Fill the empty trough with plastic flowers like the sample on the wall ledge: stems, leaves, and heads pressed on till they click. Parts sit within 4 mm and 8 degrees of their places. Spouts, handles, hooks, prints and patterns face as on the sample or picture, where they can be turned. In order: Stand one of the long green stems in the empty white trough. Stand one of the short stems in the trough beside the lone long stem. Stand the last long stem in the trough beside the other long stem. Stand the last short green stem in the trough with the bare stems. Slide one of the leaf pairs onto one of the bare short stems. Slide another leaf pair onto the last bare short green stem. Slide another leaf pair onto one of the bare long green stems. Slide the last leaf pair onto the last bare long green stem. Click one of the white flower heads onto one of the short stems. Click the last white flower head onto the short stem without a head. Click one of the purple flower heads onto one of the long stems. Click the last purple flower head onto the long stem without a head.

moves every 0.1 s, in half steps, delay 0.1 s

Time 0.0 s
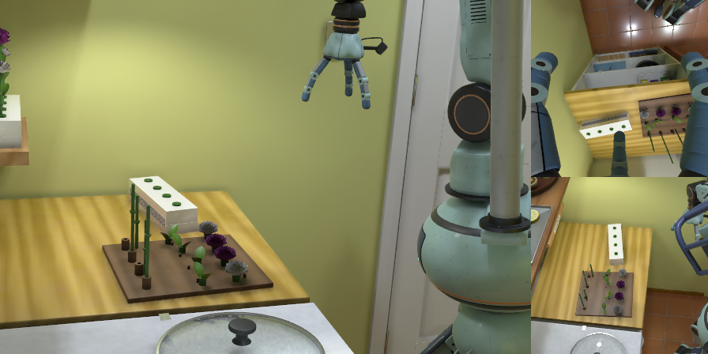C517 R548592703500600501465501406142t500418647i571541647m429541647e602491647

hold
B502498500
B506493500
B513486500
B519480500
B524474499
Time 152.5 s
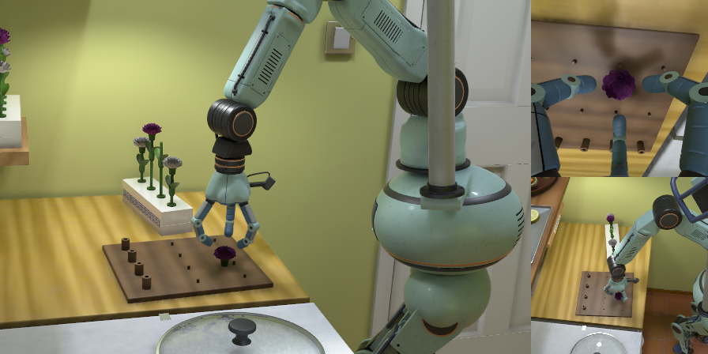C517 R486655625499600500491500400058t500463639i532518639m468518639e530524655

R501526502t500503498i496498494m504498494
R500522500t500506494
R500520500t500505494i496498495m504498495
R500512500i496498498m504498498
Ri496498500m504498500
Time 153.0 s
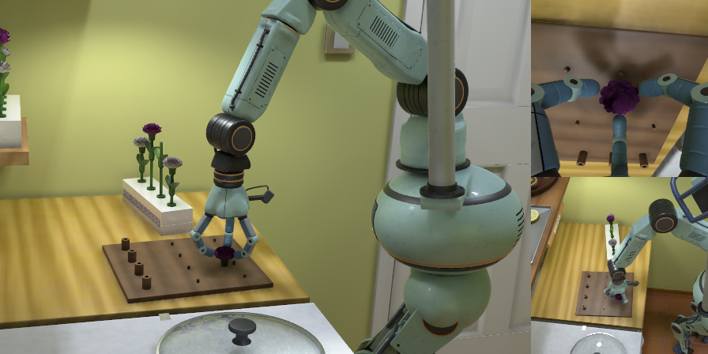C517 R486662625499600500491500400048t500468634i528516633m472516633e527528654

Rt500501500i496498500m504497500
Rt500502500i500499500m500500501
Rt500501501i501500500m499500500
Rt500502500i495497497m505497497
R500498500t500505499i489495495m511494495
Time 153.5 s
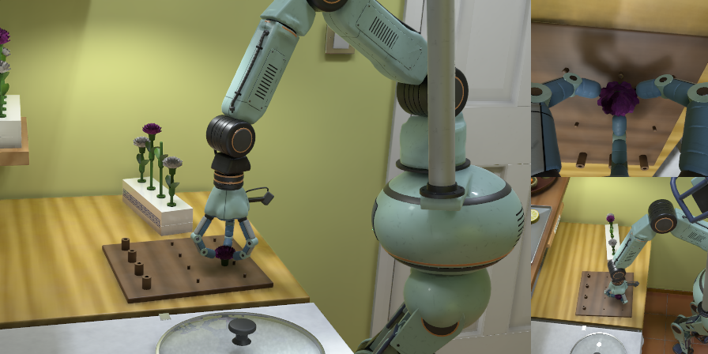C517 R486663625499600500491500400044t500469633i526514633m474515633e527529654

R500488500t500508497i486493493m514493493
R499472503i488494495m512494494
R492452514
R485438530499502498500i490495495
R472430548501504497500
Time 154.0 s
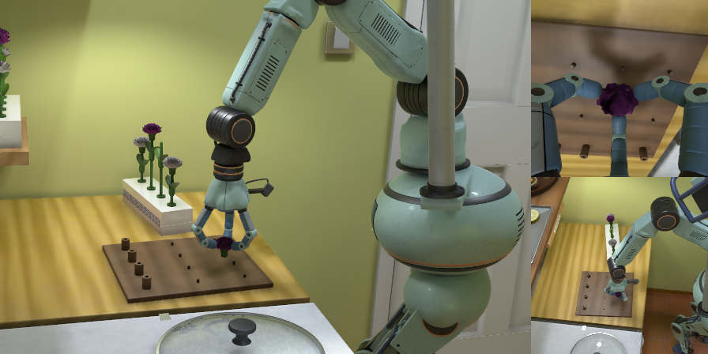C517 R485656626499600500491500400038t500470633i522512632m477512632e529525656

R462428563502506499500t500507497
R457430573500506500500
R454436577500506500500
R452440581500506500500
R453444582502506499500
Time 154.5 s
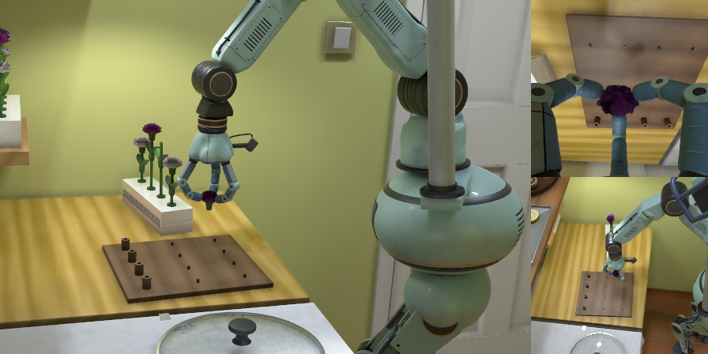C517 R475637644500600500486499401036t500471633i522512631m478512631e534515669

R451446583502506499500t500507497m508496496
R449448584501506502500
R449452584501506502500
R448454587502506499500
R447456588502506499500
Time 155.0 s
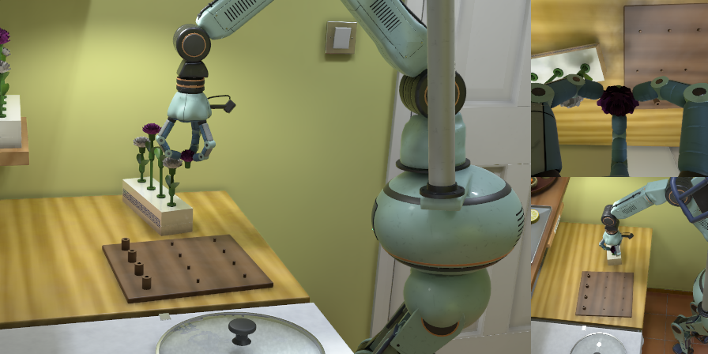C517 R462622667500600500480500402036t500472632i521512631m479512631e534513680

R448460587500506500500t500505497i492496496m507496497
R452466581501506502500t500506497i491495496m508496497
R457472573503506501500t500503498i495497498m505498498
R469486555t500504497i494496497m506497497
R479496535500502500500t500504498i495497498m505497498
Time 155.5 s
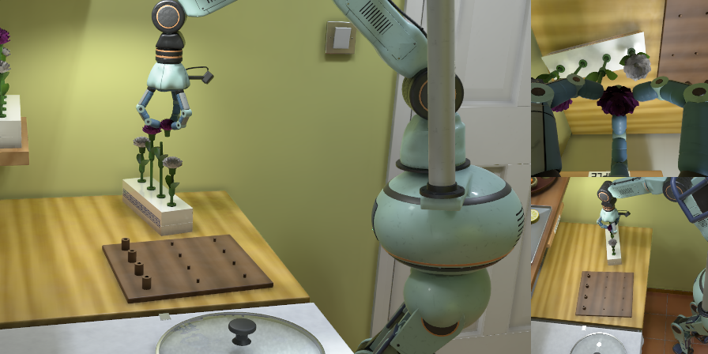C517 R449612690500600500474500403036t500472632i522512632m478512632e529518689

R488500516t500504498
R498500504501500502500
hold
hold
R498512501
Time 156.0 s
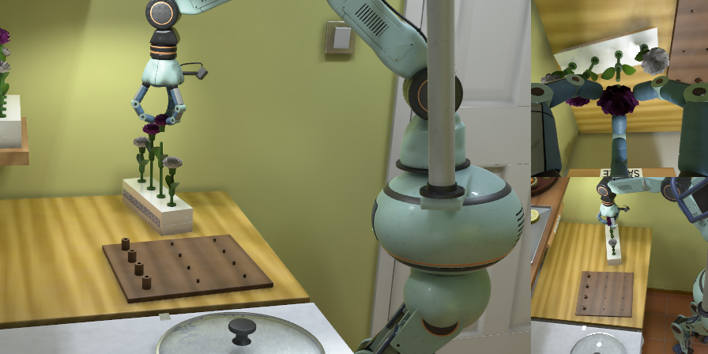C517 R446611695500600500474500404036t500471632i522512632m478512632e528520691

R497524502
R498528501
R500526500
R500520500i493496497
R500516500t500506497i492495495m508496495
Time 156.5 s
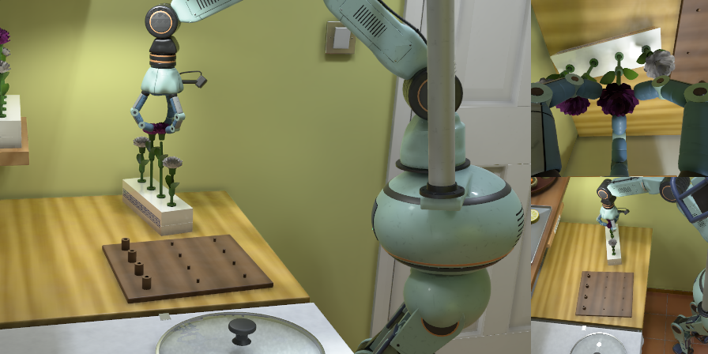C517 R446617695500600500474500404039t500470632i523513632m477513632e526522691

R500510500t500507497i490494495m510495495
Rt500508497m511494495
hold
Ri489495495
hold
R502510499
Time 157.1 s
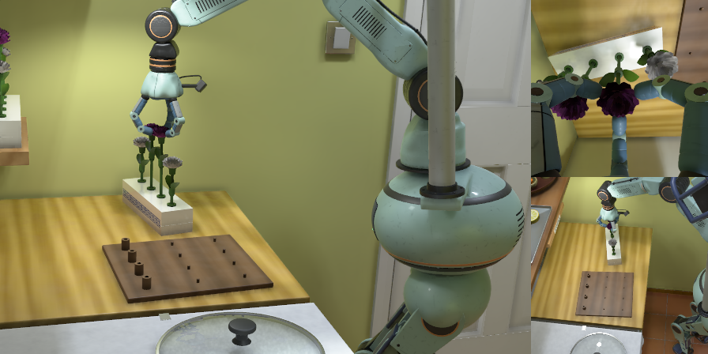C517 R445618695499600500474500404040t500470632i523513632m476513632e526522691

R502516499
R503524501
R501532502
R500526500
Rt500506499i489494495m512494494
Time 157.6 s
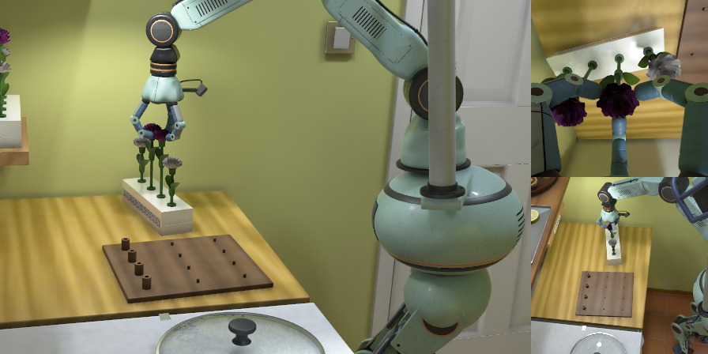C517 R446621695499600501474500404039t500471631i523513631m476513632e525523691

hold
hold
R500512500
R502504499t500505499i492496497m509495497
R499502498t500502499i497498499m503498499
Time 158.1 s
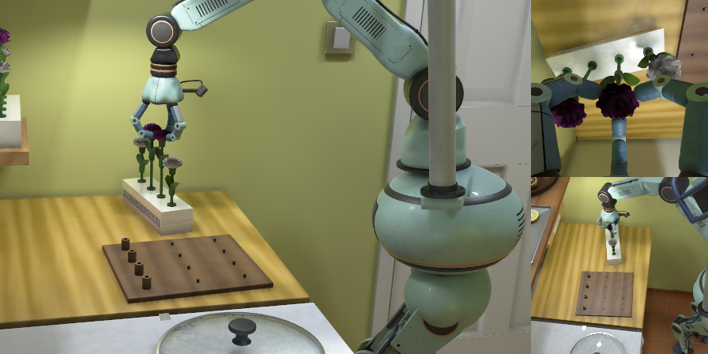C517 R446621695499600501473500404040t500470631i523512630m476513630e525523691

R499500498t500499500i500500499m500501500
Rt500497501i502501500m498501501
Rt500496504i503502503m497502504
Rt500494507i507505508m494504508
Rt500497504m494504506
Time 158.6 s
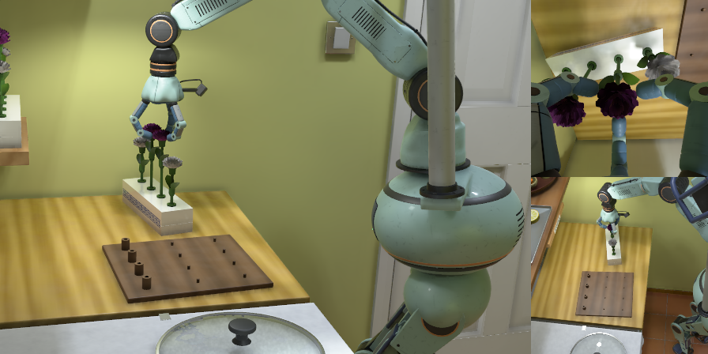C517 R446621695500600500474500404048t500465634i527514632m473515634e525523691

Rt500500502m497502503
Rt500500501
Rt500501500
hold
R500492500t500499500
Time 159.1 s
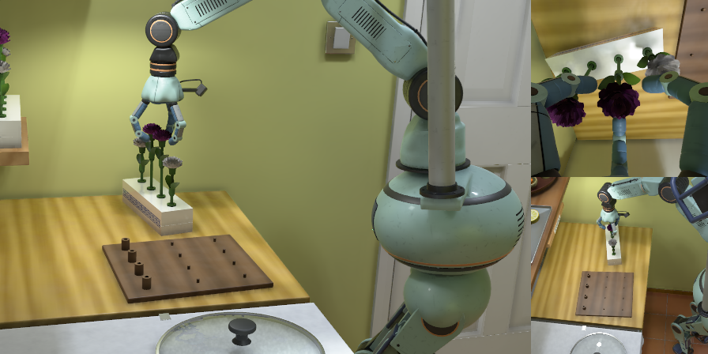C517 R446621695500600500474500404056t500464638i532518638m469518638e525523691

R501480502
R507462500
R518444499
R536430498
R554428497
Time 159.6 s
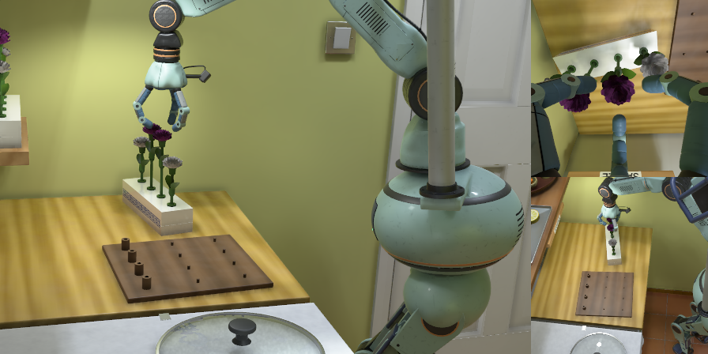C517 R449611695499600501474500404057t500463638i532518638m469518638e529519691

R564436498
R564448498
R550462499
R534476499
R520488498
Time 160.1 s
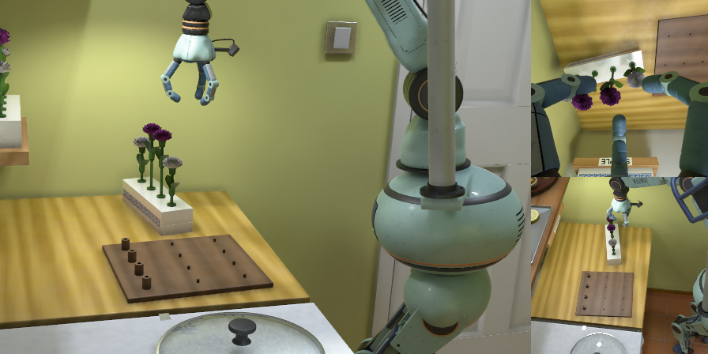C517 R464596694499600501474500404057t500463638i532518638m469518638e545505690

hold
hold
hold
hold
hold
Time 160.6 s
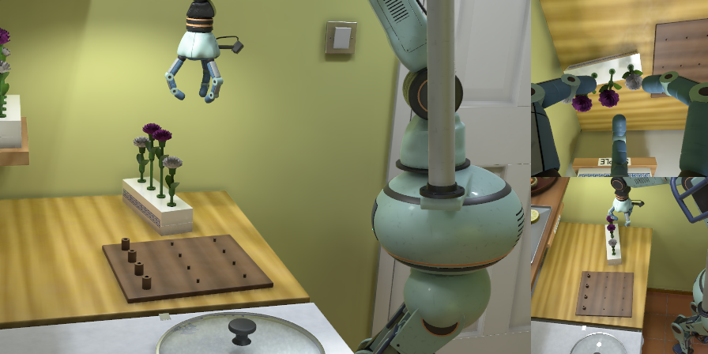C517 R466595694500600500474500404057t500463638i532518638m469518638e548504690

hold
hold
hold
hold
hold
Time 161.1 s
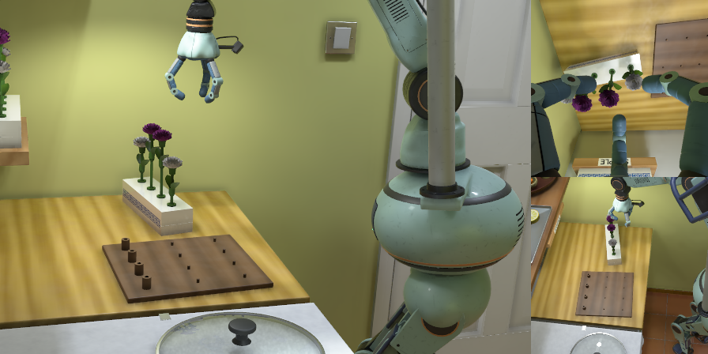C517 R466595694500600500474500404057t500463638i532518638m469518638e547504690

hold
hold
hold
hold
hold
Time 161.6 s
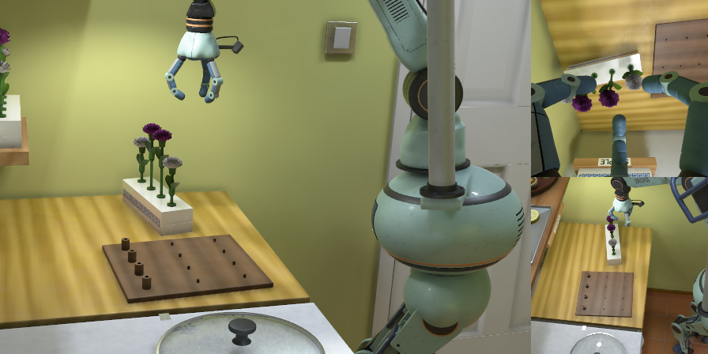C517 R466595694500600500474500404057t500463638i532518638m469518638e547504690

done
